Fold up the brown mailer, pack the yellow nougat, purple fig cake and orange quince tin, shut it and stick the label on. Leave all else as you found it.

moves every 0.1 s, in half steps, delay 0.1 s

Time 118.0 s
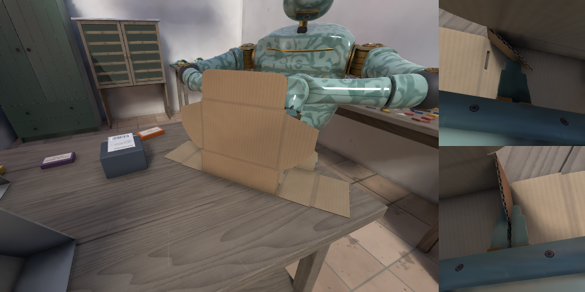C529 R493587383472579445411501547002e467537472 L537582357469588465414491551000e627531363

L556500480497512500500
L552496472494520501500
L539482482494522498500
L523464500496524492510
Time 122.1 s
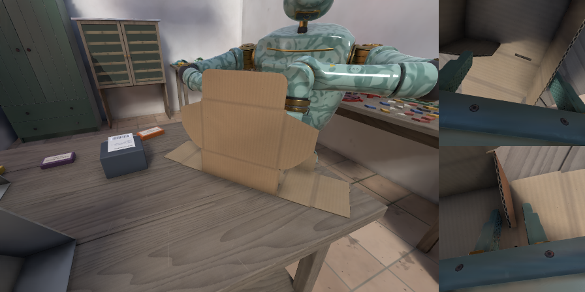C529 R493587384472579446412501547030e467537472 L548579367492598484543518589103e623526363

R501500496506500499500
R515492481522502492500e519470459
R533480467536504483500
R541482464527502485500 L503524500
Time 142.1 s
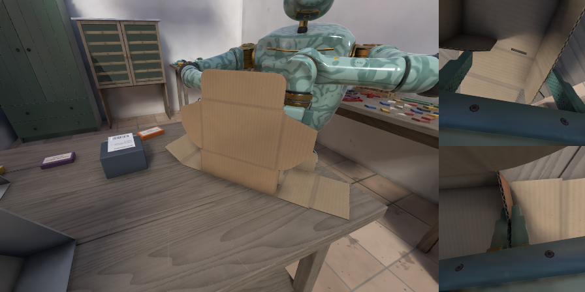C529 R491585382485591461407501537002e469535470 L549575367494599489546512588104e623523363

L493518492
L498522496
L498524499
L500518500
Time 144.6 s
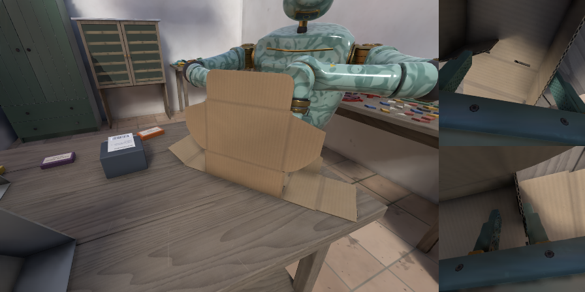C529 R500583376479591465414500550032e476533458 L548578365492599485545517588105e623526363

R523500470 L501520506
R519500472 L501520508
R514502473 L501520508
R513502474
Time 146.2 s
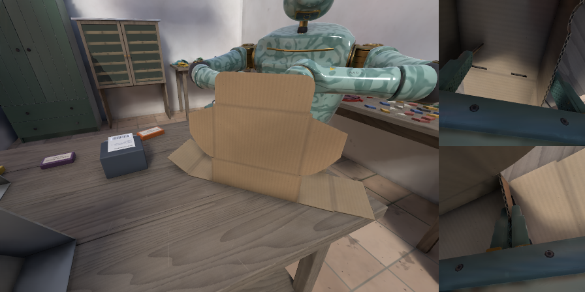C529 R501583370478592467417500556002e481532453 L548580366493599487546515587104e623527363

hold
hold
R496508502
R496514502 L502504501
L500496500
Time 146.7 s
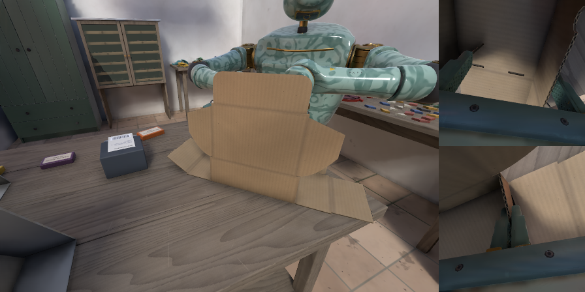C529 R501583370478591466417501556002e481533453 L548580366493599487546514587104e623527363

L500486500
L500474503
L503466505
L503476505
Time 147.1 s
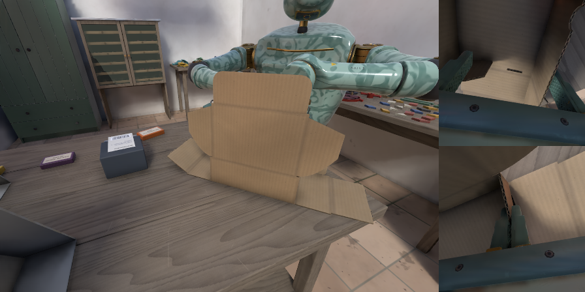C529 R500583370478591466417501556002e481533453 L548576367494599488546513588104e623524363

hold
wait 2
R495514503503502502500
R491514508503504502500
R488514516503508502500
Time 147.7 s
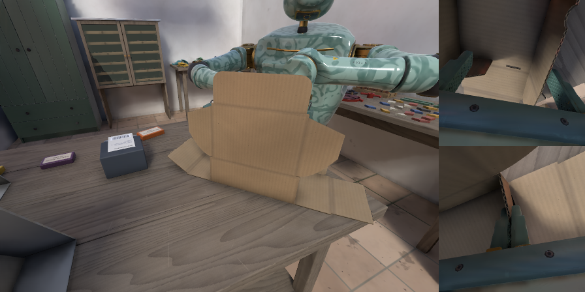C529 R500583370478591466417501556002e480533454 L549575367494599488546513588103e623523363

R486514522503510502500
R486514525503510502500
R485512526503510502500
R485512526503510502500
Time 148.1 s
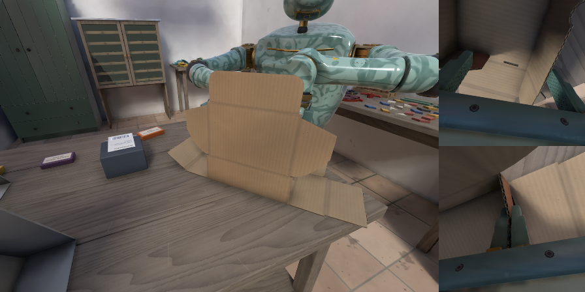C529 R498583374475591468421501562002e478532456 L548575367494599489546513588103e623523363

R486514525503510502500
R487512526503510502500
R487512526503510502500
R486512525503510502500
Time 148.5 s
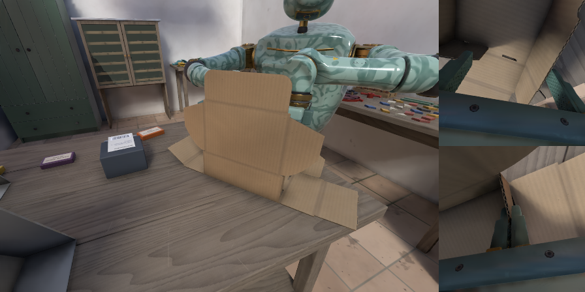C529 R496583379473591469426501567002e475531459 L548575367494599489546513588103e623523363

R488512519503508502500
R493512512
hold
hold
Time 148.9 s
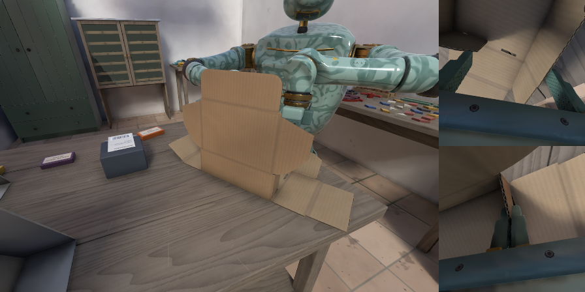C529 R494583381472591471429501570002e474531460 L549575367494599489546513588103e623523363

R496512505
hold
L497500495500504500500
L492500481501508498500
L489500471501512498500
L488500470500514500500
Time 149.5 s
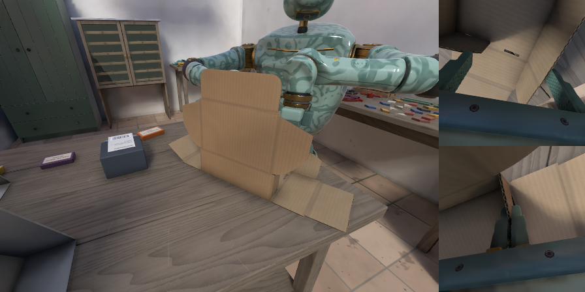C529 R494583381472591471429501570002e474531460 L547575364494599490551512585104e622524363

L492506478500512500500
L497520488
L501532496
L500536500
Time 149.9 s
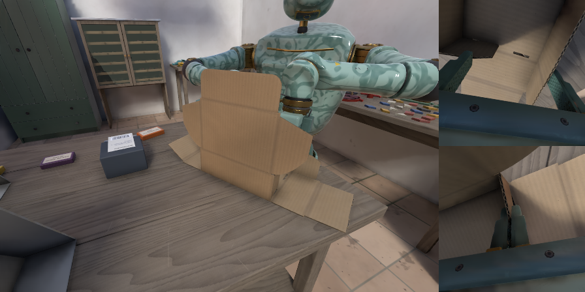C529 R494583381472591471429501570002e474531460 L546578361493599490555512582103e622527363

L499534502
L500534500
hold
hold
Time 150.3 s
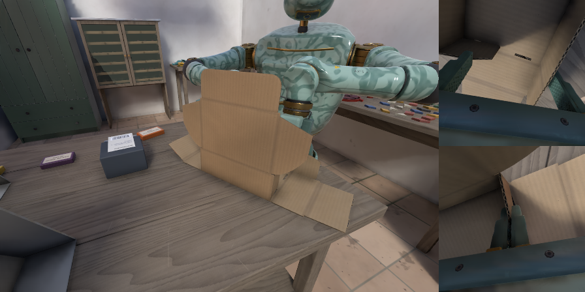C529 R494583382472591471429501571002e474531460 L546578361491599486555517582103e623528363

hold
R498506503504500501500
R499502504503502500500
R503500500503512500500
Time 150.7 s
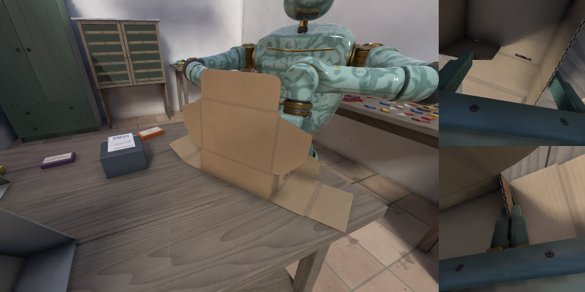C529 R494583382472591471429501571002e474531460 L546578361490598485555518582103e623528363

R505500494503522500500
R506500489503528500500
R506500489503530500500
R507502488503528500500
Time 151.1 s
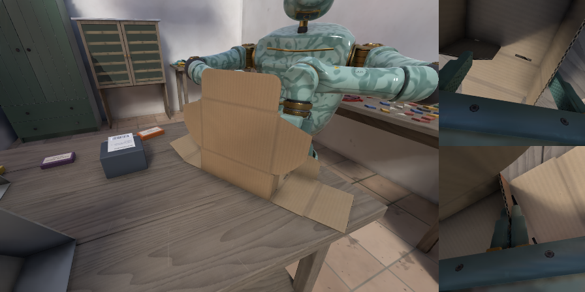C529 R496583381467591477444501583002e478529456 L546578361490598485555518582103e623528363

R507502488503524500528
R511502486503510502500
R518504484502496504500
R520504480500490503500
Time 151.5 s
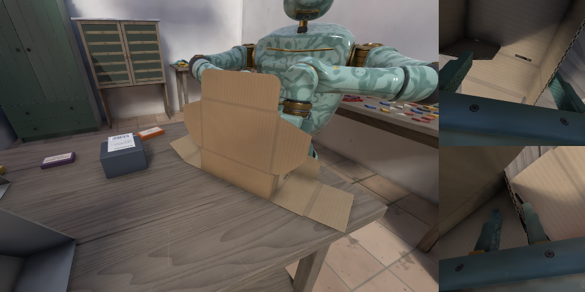C529 R498583379464591481453499588030e482528452 L546578361490598485555518582103e623528363

R522506479500488500500
R522504479501480498500
R518504481501472498500
R513502480500466500500
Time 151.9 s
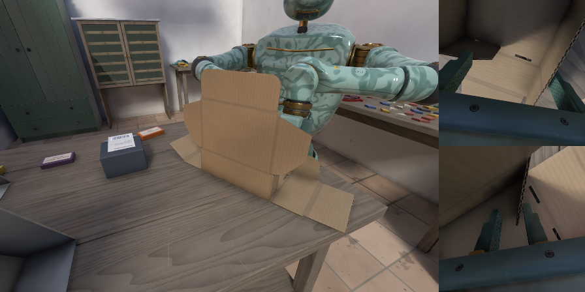C529 R503583374466591476440499580031e485529449 L546578361490598485555518582103e623528363

R512502479498464499500
R507502478500468497500
R504504478501474498500
R502502478500480500500
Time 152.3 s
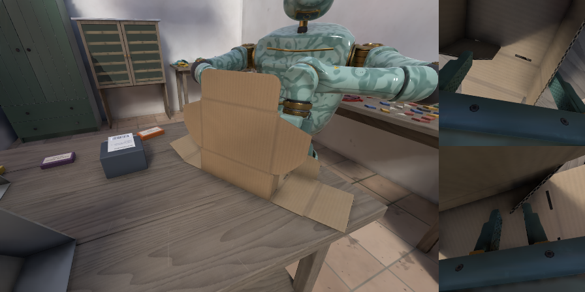C529 R505583370473591469423499564031e484532450 L546578361490598485555518582103e623528363

R500502480500486500500
R500502487500492500500
hold
hold
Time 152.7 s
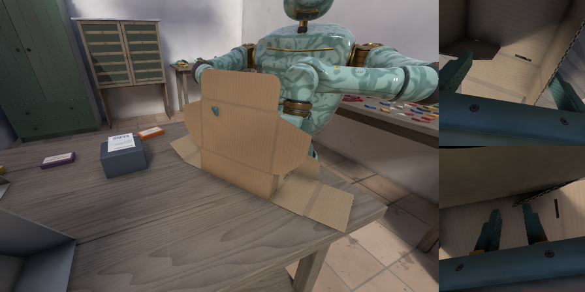C529 R505583368476591467419500558030e485532450 L546578361490598485555518582103e623528363

R497504498
hold
hold
R498504496
R497506495
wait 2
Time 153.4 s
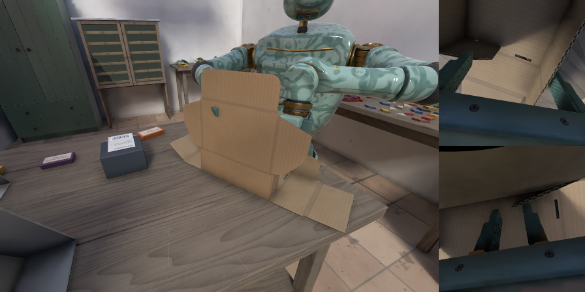C529 R505584368475591467419500558030e485533450 L546578361490598485555518582103e623528363

hold
R496500489500502500500
R491498485 L502528501511500493500
R493500509498502499500 L500516500505500497500
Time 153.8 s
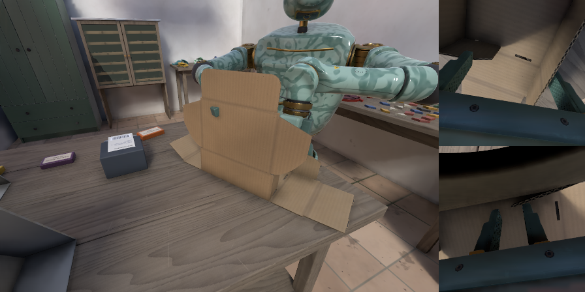C529 R504583367475591467419500559030e485533449 L546578361490598485555518582104e623528363

R493504538 L498506499501500498500
R484504556 L500502500
R472500559
R457500548
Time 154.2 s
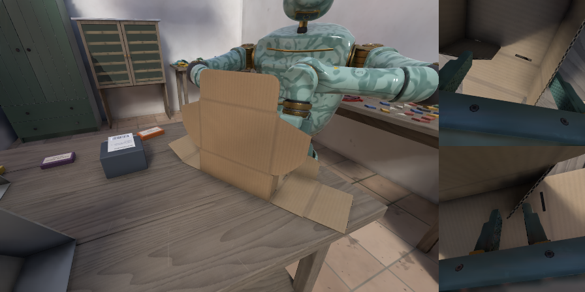C529 R501583376475591466420501560030e477533457 L546579360490598485555518582104e623528363

R449496536
R464460533502500497500
R486422540503498490487 L500504503
R505414555507498478500 L503516502505500497500
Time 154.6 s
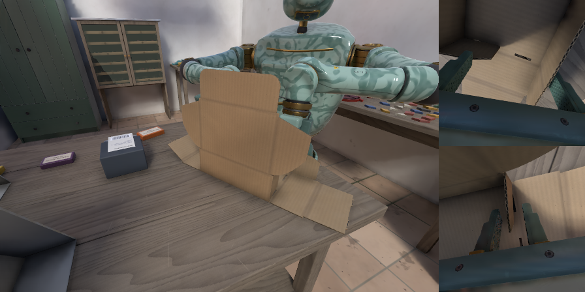C529 R493575384478592466419503559029e470528466 L546578360490598485555518582104e623528363

R517430569512496466471 L505526504511500493500
R529462586514494460500 L505528504
R536490600513494457500
R538514601513494457500
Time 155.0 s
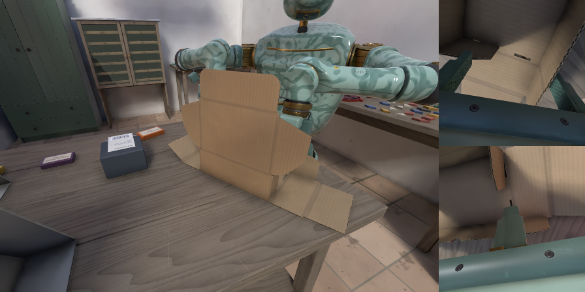C529 R499565402505596473420520557000e462524480 L546579360490598486555517582104e623528363

R535532591513494457500
R524564557512496469500 L505528504
R511586521506498482500
R503564502503498492500
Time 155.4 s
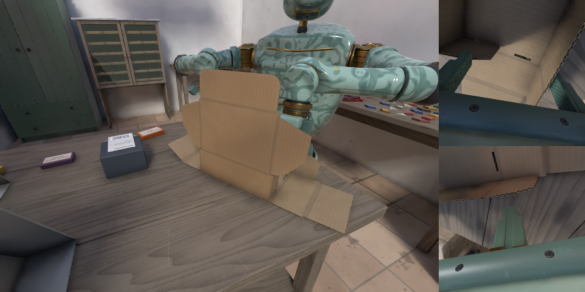C529 R504577415526594479424534556000e460533492 L546579360490598485555518582105e623528363

R500524500
hold
hold
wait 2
R500498497
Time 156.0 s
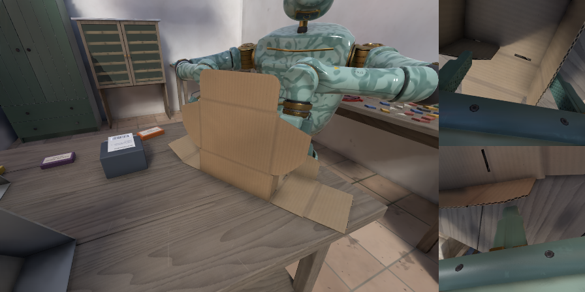C529 R504580416527594480424534556000e460534492 L546579360490598485555518582104e623528363

hold
hold
hold
R478502483501502498500
R457502467
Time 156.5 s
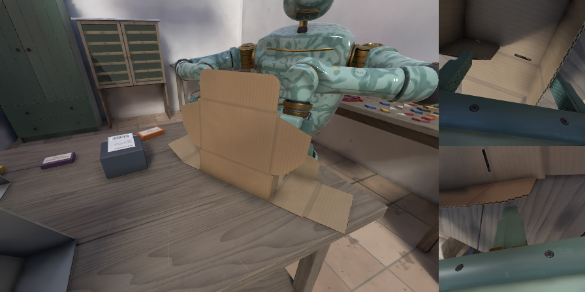C529 R504580415527594480424534556000e460534492 L546579360490598485555518582105e623528363

R457504454
R468502447
R482502438
R497502432
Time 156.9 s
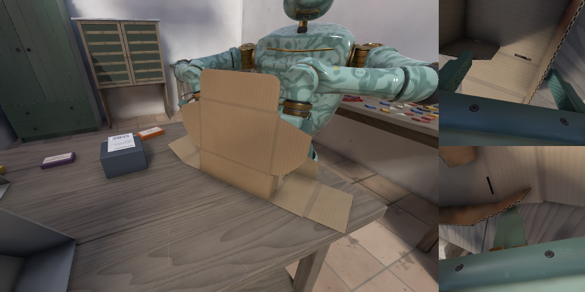C529 R496580406528594480425534557000e462534484 L546579360490598485554518582104e623528363

R521502430
R539504434
R550504445
R556506455
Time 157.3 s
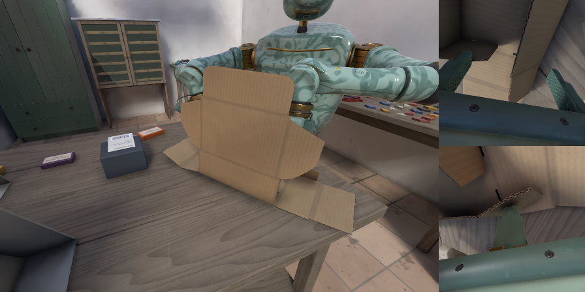C529 R497579395526595481425532558000e466534473 L547579359491598483552519583105e623528363

R561508464
R547502486
R544494502497500500500
R538498507
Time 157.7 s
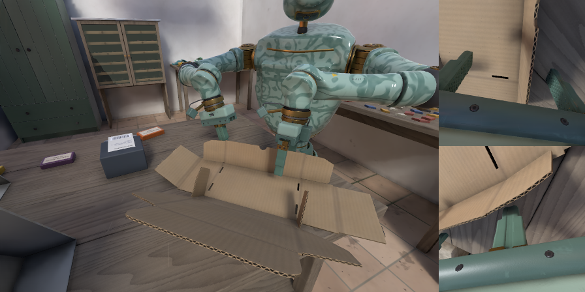C529 R508580389528594481425534557000e469534468 L546582360493599489555513583103e622529363

R531500506
R522500507
R512498507
hold
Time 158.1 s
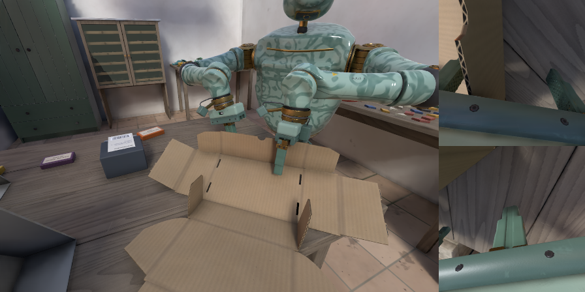C529 R514580390528594480425534557000e470534467 L546582361493599490555512582103e622529363

hold
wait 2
R502500501
R502500504
hold
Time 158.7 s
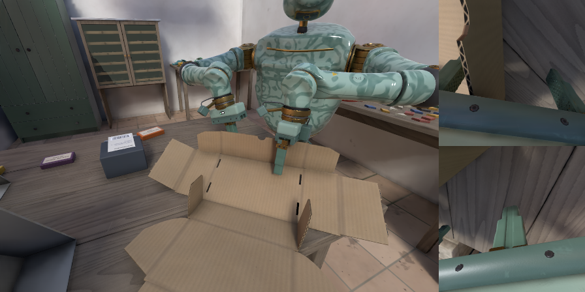C529 R515580390528594480425534557000e470534467 L546582361493599490555512582103e622529363

hold
hold
R508488539 L497506500512486491482
R512476575 L494512501523472487460
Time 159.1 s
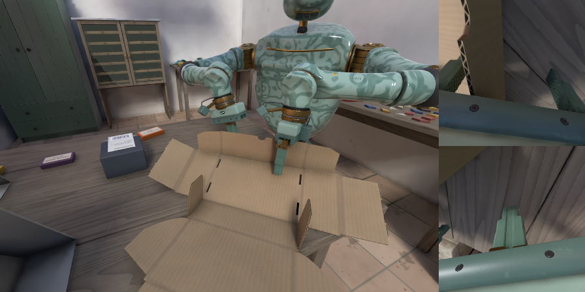C529 R516579394528594480425534557000e468534469 L546583361496600493552508585099e621529363

R506474593500498500500 L490516497517466491461
R496478593 L489520491505470497467
R480482591500498500500 L492524494500482500500
R465486587 L499524502500494500481
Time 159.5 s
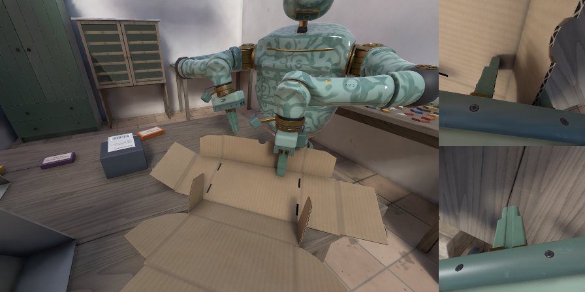C529 R514574413527594479424534556000e461530485 L544587359501600500534499594035e616530365

R458488586501498498500 L503524505
R460490580 L503522505500500500484
R474494553 L503516502
L502510501
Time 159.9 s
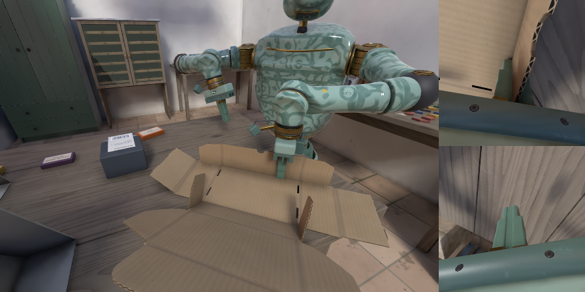C529 R507572428528594479424535555000e458529503 L544592360501600500534500594003e616532365

hold
hold
hold
hold
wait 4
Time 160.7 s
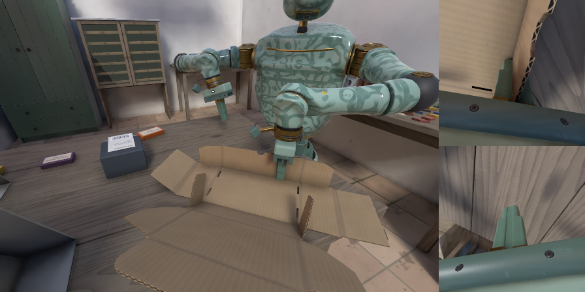C529 R506573428528594480424535555000e458529503 L544592360501600500534500594003e616533365

L502498501
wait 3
L501500511500502500500
L501500521500506500500
R500498503 L501500531500512500500
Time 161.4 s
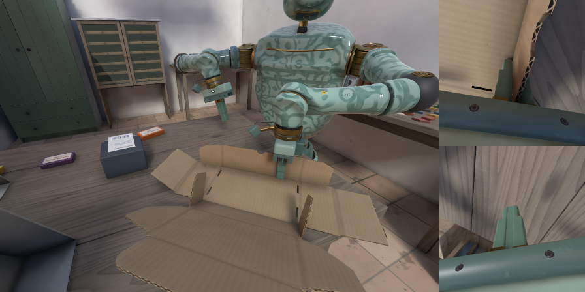C529 R506573428528594480424535555000e457529503 L545592362501600500535500594003e616533365

L499498540500514500500
L501498544500516500500
L501500544500516500500
L500500543503516500500
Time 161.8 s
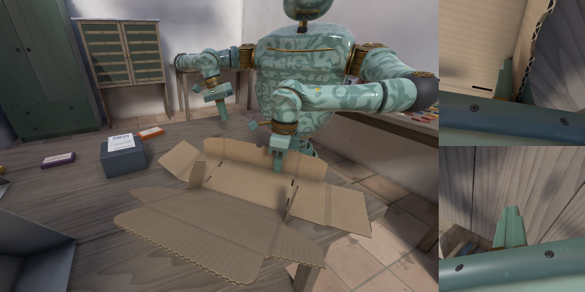C529 R506572429528594480424535555000e457529503 L544592371500600499546501589003e616533365

L498500544503516500500
L497498543500516500500
L498498542500516500500
L498498534500512500500
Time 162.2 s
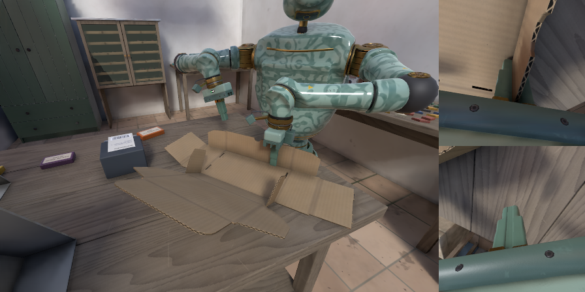C529 R506572429528594480424535555000e457529503 L544592380500600500556500583003e614533365

L500502526500508500500
L500506513
L501510506501502498500
L500514503
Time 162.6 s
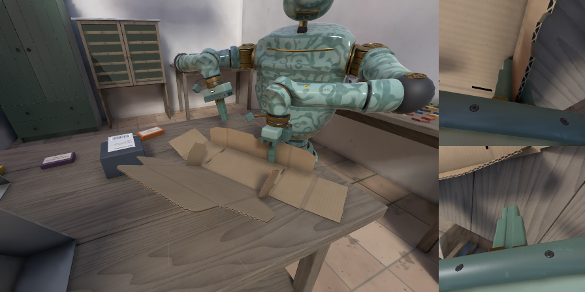C529 R506572429528594480424535555000e457529503 L544593383500600500559500581003e613534366

L500516500
L502518501
hold
hold
hold
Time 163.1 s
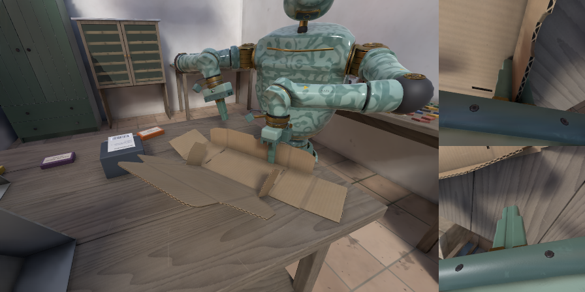C529 R507572429528594480424535555000e458529503 L544593383500600499559501581003e613534366

R488516486500498500500
R475530473
R469538468
R469532468500498503500
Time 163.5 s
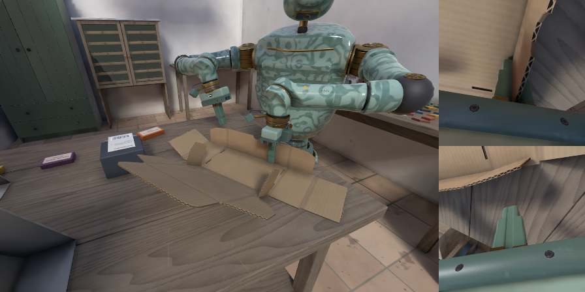C529 R502578424528594480423535554000e458532501 L544593383500600499559500581003e613534366

R468520470
R465506470
R468500470
R475500467
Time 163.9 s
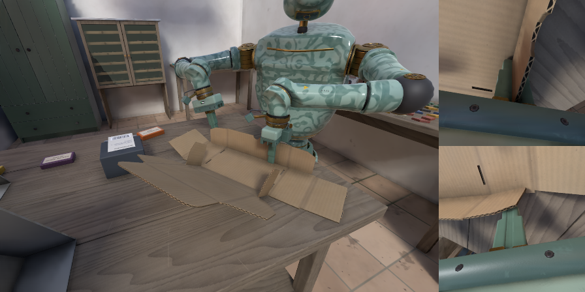C529 R496580418528594481423534554000e459533497 L544593383500600499559500581003e613534366

R478500460
R481500452
R493500441
R507500437
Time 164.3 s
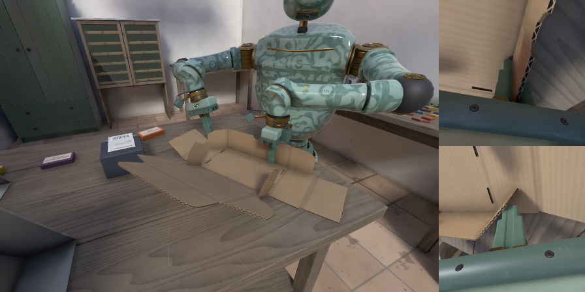C529 R492580410528594481423534554000e460533491 L544593383500600499559500581003e613534366

R522500439
R534500443
R543500455
R545500469
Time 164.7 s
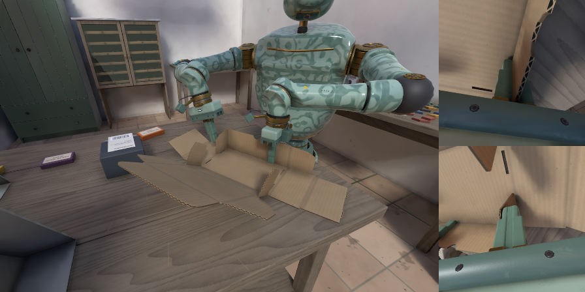C529 R499580396528594481423533554000e465534476 L544593383500600499559500581003e613534366

R546500480
R547500489
R544500499
R541500506
